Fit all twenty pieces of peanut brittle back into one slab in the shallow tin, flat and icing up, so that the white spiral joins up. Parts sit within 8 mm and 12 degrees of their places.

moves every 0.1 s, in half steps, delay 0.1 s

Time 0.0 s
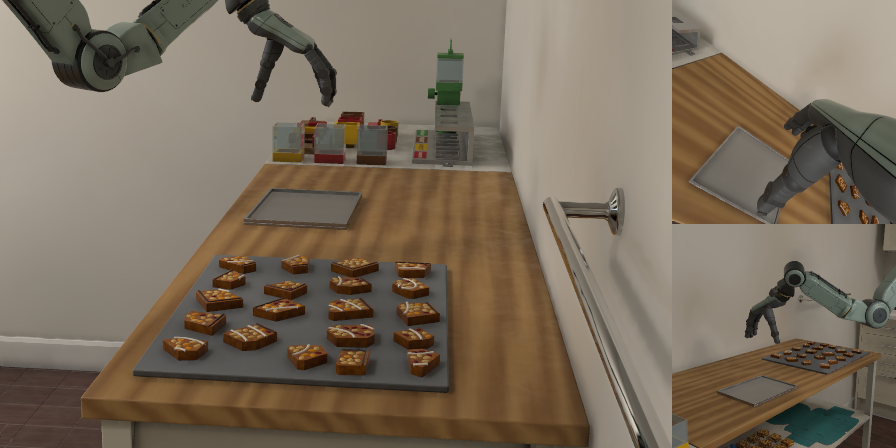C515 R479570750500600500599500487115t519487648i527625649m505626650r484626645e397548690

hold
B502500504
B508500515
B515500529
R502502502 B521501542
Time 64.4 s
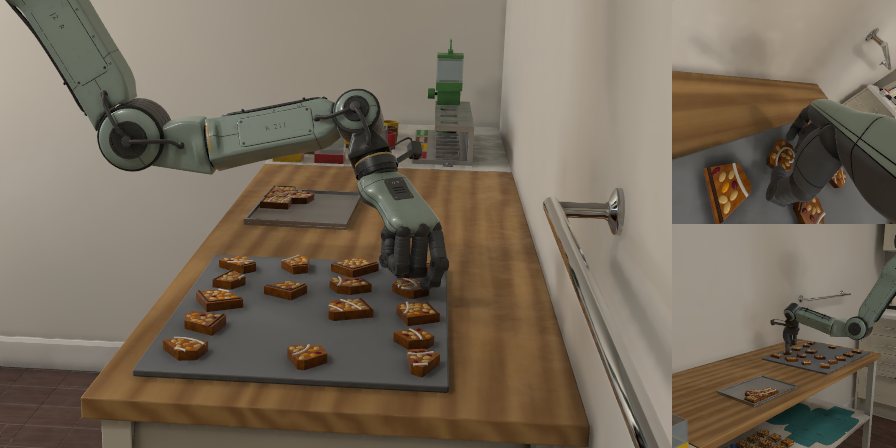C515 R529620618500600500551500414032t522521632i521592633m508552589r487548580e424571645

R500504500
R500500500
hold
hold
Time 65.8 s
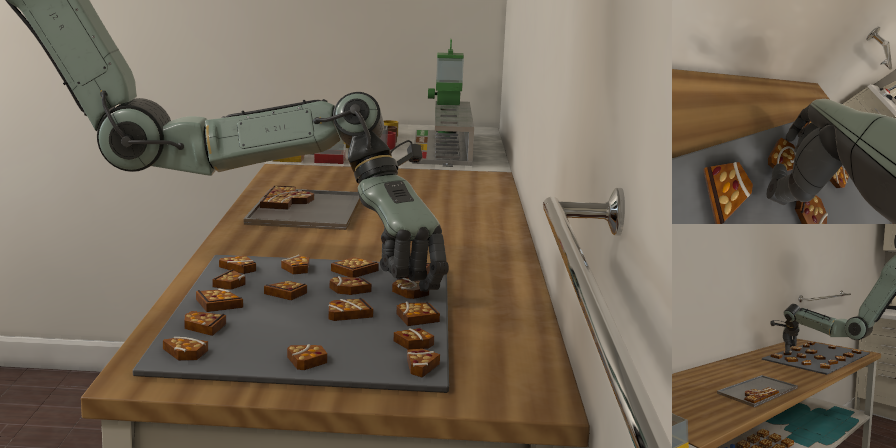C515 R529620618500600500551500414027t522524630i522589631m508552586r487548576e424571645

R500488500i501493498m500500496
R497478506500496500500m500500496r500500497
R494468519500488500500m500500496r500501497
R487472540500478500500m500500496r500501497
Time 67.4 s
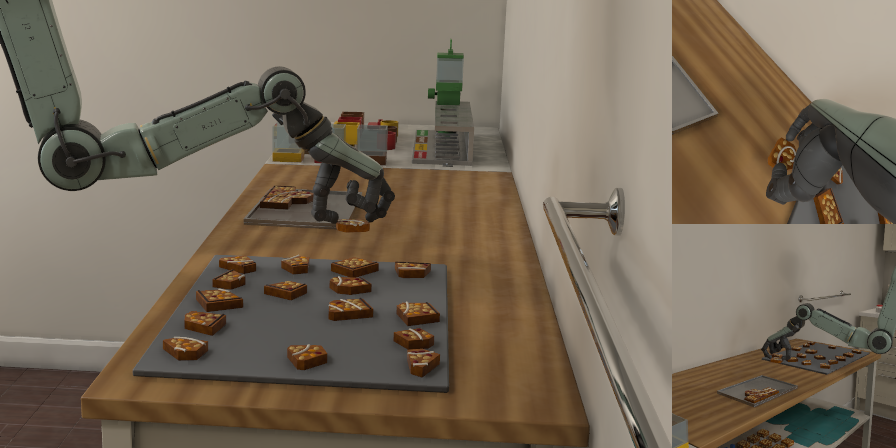C515 R506613680500600499597500525028t522524629i522589631m508554576r486552568e397580652

R463502606502438502500
R465500605504438501500
R466500607502438502500
R466500607502438502500
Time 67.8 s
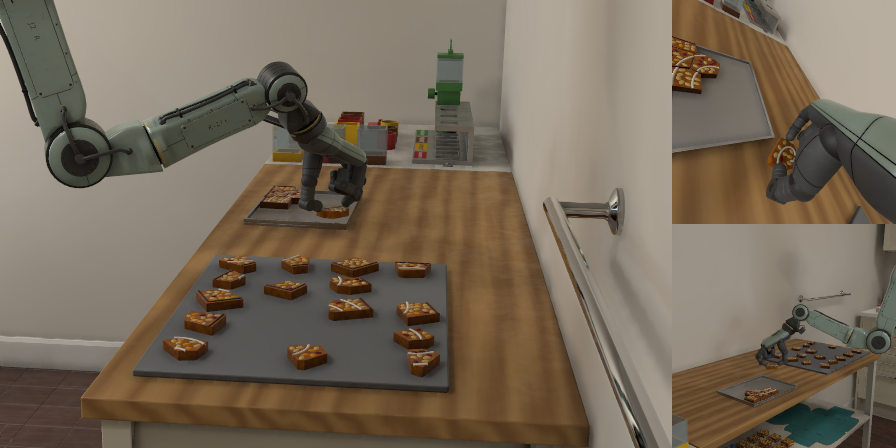C515 R498614704501600499574500567028t522524629i522589631m508554576r486552568e399580655

R463500606502438502500
R463500606502436502500
R464500608502436502500
R469500599502444502500
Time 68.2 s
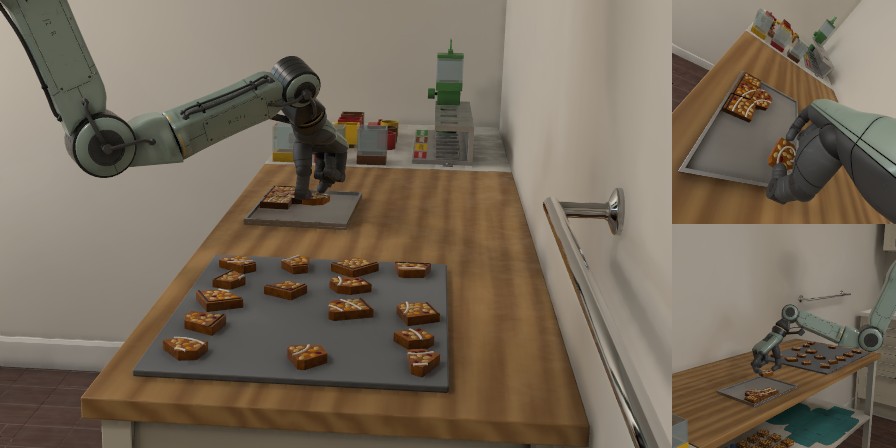C515 R490614727501600499535501594028t522524629i522589631m508554576r486552568e406577661

R474504580502454502500
R480508559502464502500
R487512538502478502500
R494512519500490502500
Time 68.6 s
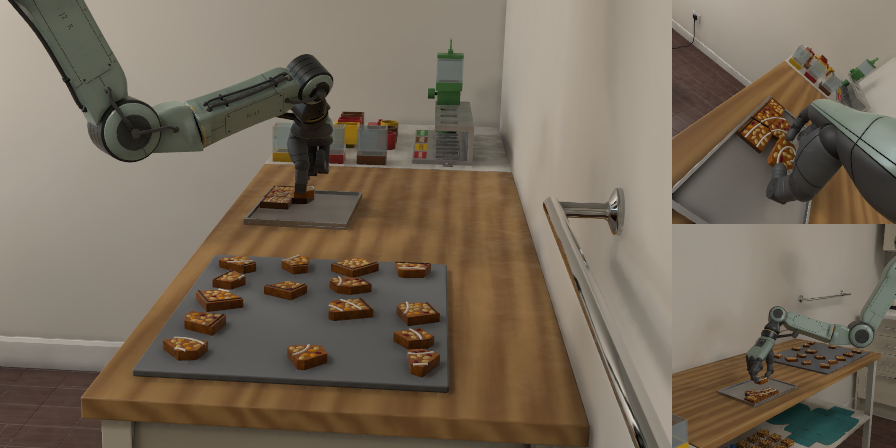C515 R484615743501600500503500600028t522524629i522589631m508554576r486552568e414572669

R499506508500496500500
hold
R500500498502500500500
hold
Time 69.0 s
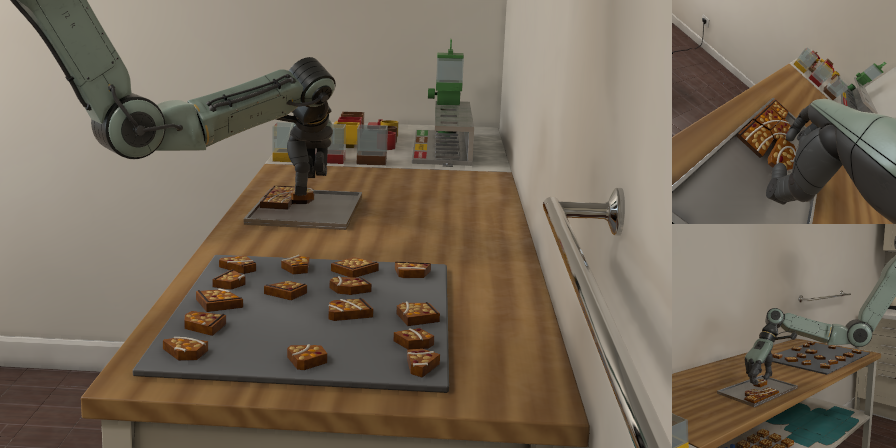C515 R484616745500600500500500600028t522524629i522589631m508554576r486552568e415571671

hold
hold
R498506502
R498510502
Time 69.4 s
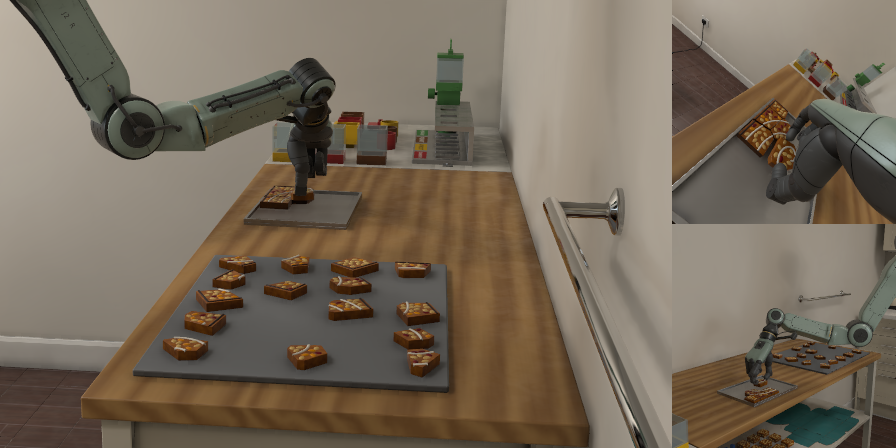C515 R484616744500600500500500600028t522524629i522589631m508554576r486552568e415572671

R498510500
R498508500
R498508500
R496508503
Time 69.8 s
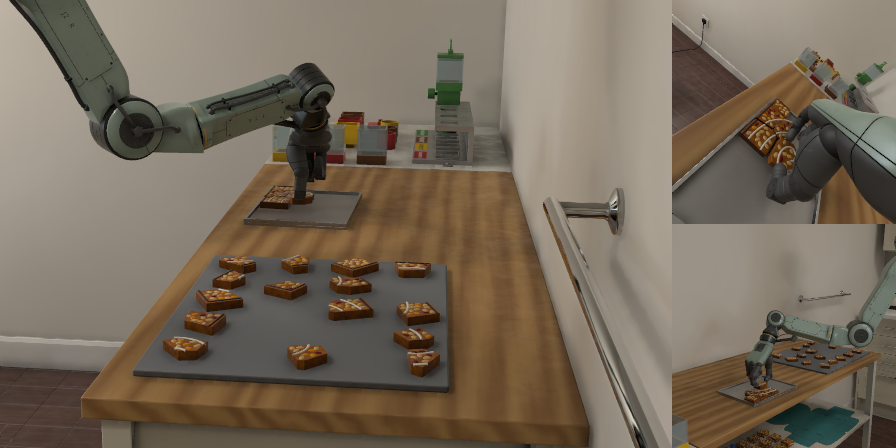C515 R483619745500600500500500600028t522524629i522589631m508554576r486552568e415572671

R496508503
R496508503
R498506502
hold
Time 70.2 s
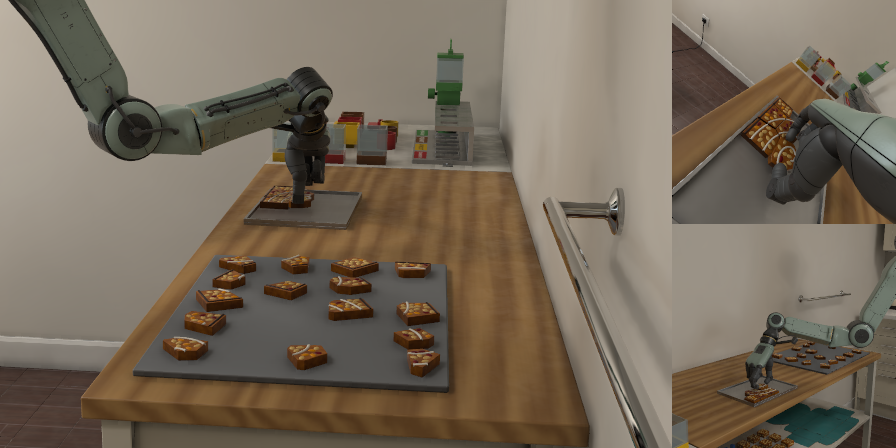C515 R482621745500600500500500600028t522524629i522589631m508554576r486552568e414572671

hold
Rt500505499i500494498
Rt500502500i500498500
Rt500499500i500500501
Ri500501502
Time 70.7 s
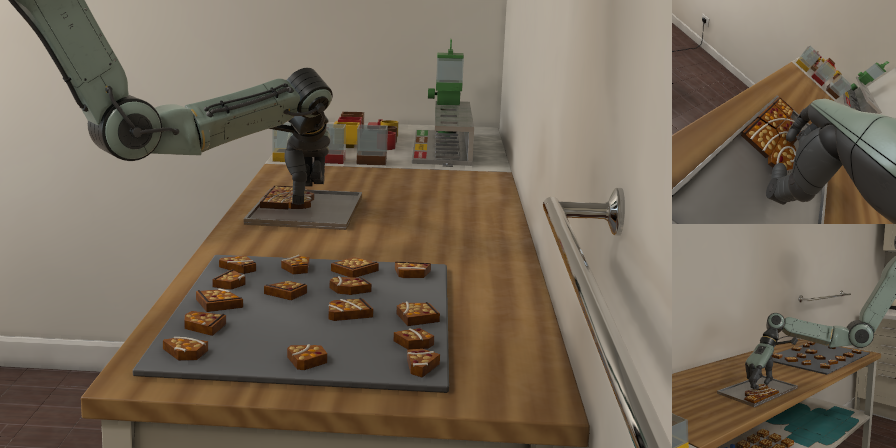C515 R482621745500600500500500600028t522524630i522589631m508554576r486552568e414572671

Rt500498500i500502503
hold
Ri499503503
Ri499503503
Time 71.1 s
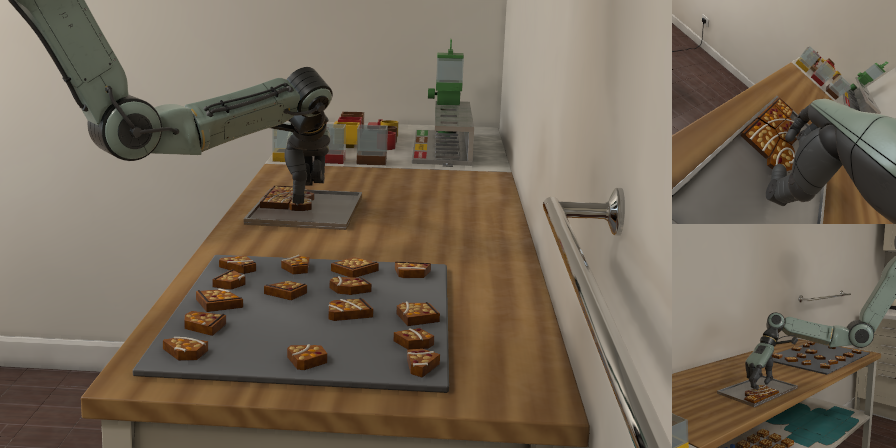C515 R482620745500600500500500600030t522522629i522589633m508554576r486552568e414572671

hold
Ri499503503
Ri499504502
R500504498
R499490490498502500500
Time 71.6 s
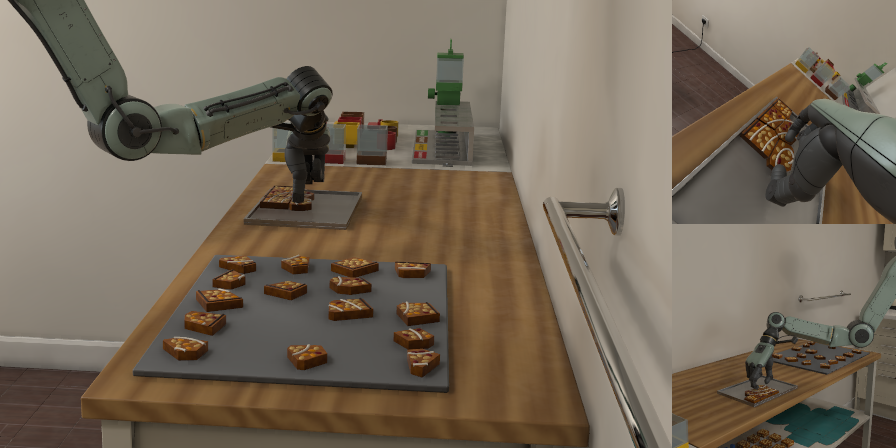C515 R482620745500600501500499600031t522522629i521589635m508554576r486552568e414572671

R501474478498506500500
R503474449498510500500t499498502i500500499m500499504r500498503
R503484415500514500500t499499502i501498497m500499507r501497507
R504494391500520500500i500498496m500500507r501497508
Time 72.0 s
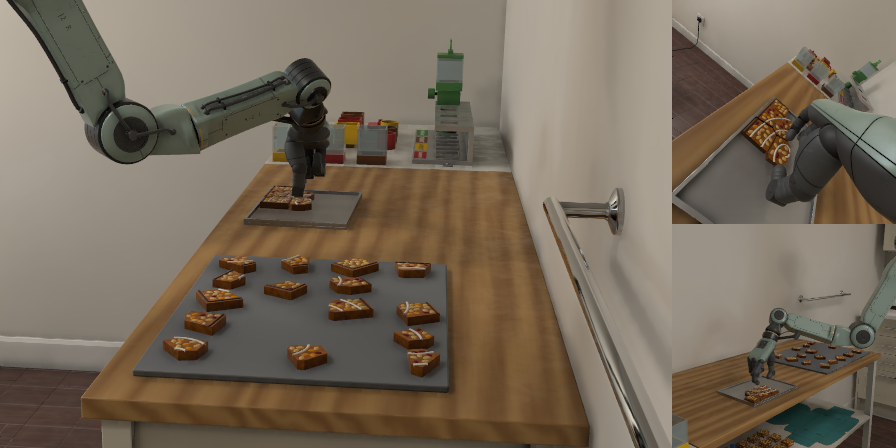C515 R483616740500600500504500600033t522522630i521593636m508554577r486552568e412574668

R504500376500524502500m500500507r501498507
R505502372498524502500i500500499m500500506r500499505
R505502372498522500500m500499505
R505502372498522500500m500499503r500500502
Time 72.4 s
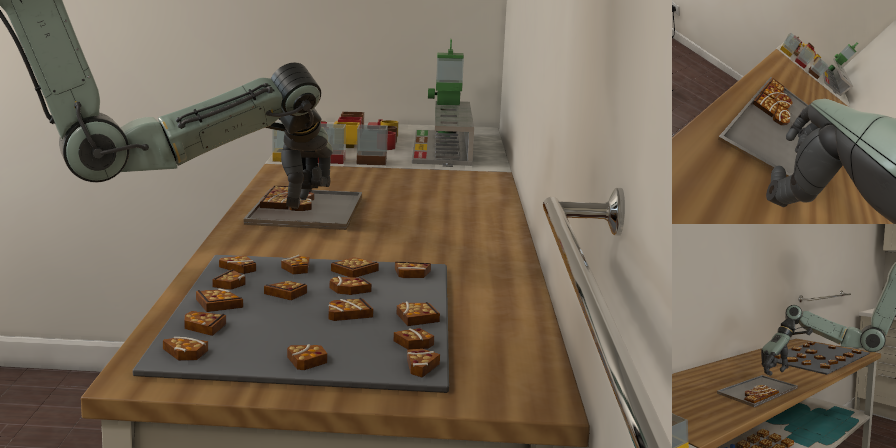C515 R484615714500600501521499598032t521521631i521591633m508553586r487548577e403578656

R505502372498524500500m500500502
R505500372498524500500
R505500370498524502500
R507502370498524502500
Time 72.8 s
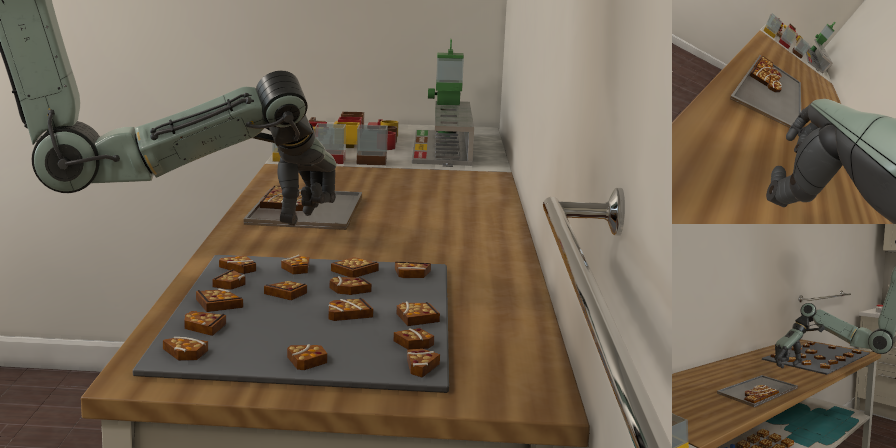C515 R486615682501600501540498592032t521521632i521591633m508553589r487548579e395581648

R507502372496524501500
R507500372496524501500
R505500370498522500500
R505502370498522500500
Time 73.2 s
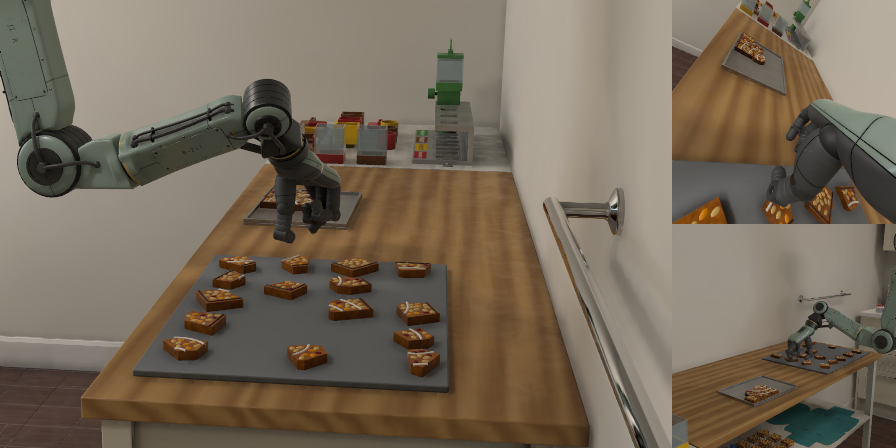C515 R487615654500600501556499583032t521521632i521591633m508553590r487548579e394581643

R507502370498524500500
R507500372498524500500
R507500372496524501500
R505500372496524503500
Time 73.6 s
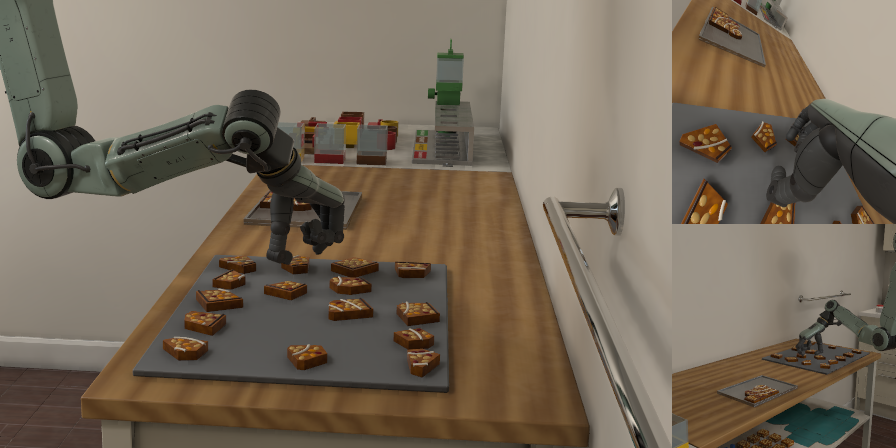C515 R489615629501600501568498573032t521521632i521591633m508553590r487548579e396580638

R507500370498524502500
R507500370498524500500
R507500370498524500500
R505500370498524500500
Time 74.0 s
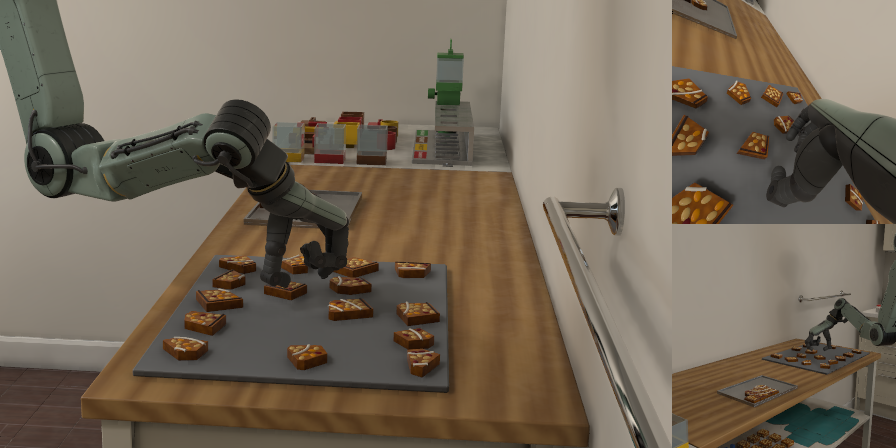C515 R490615601500600501580499560032t521521632i521591633m508553590r487548579e402577628

R507500370498524500500
R507500372498524500500
R506498374496524499500
R504500393496520499500
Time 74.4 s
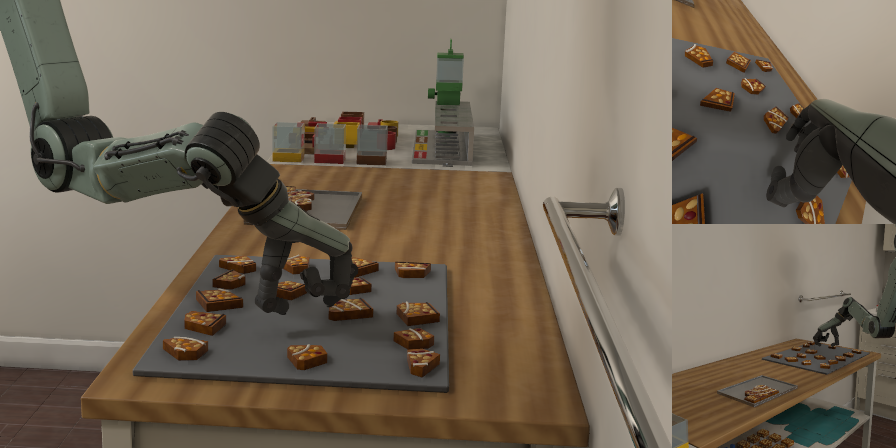C515 R492615572500600501590500544032t521521632i521591633m508553590r487548579e408572614

R505502415498516500500
R504504439498510500500
R503506461498506500500
R502504484498504500500
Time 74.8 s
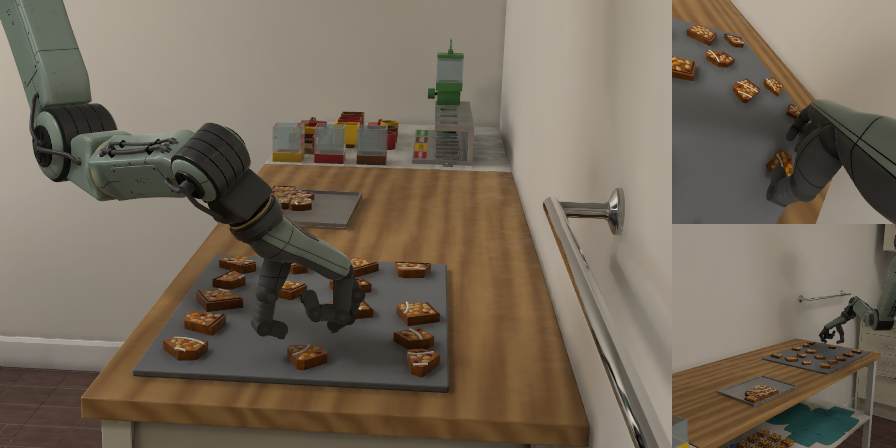C515 R493616552500600501595500533032t521521632i521591633m508553590r487548579e412565603

hold
hold
hold
hold
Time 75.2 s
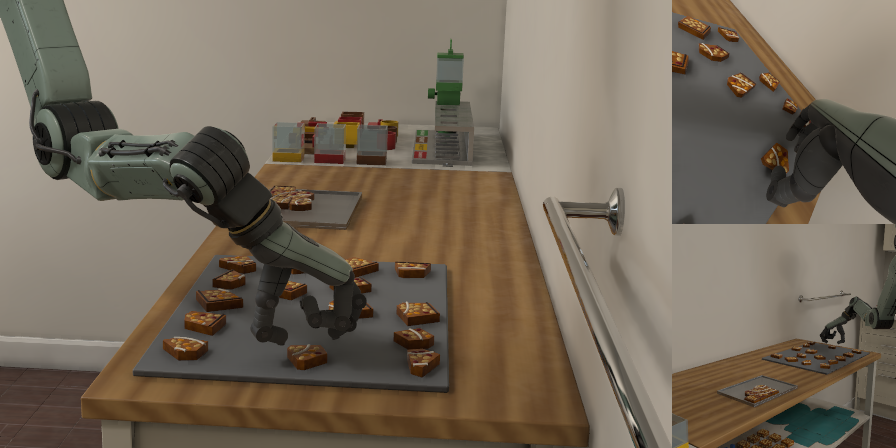C515 R493616551500600500595500531032t521521632i521591633m508553590r487548579e412565603

R502510500t501502497i501498497
R500520502t500501500i500499500
R500520502t500504499i500497499m500500498r500501499
R500516502t500502499i500498499m499500500r500500501
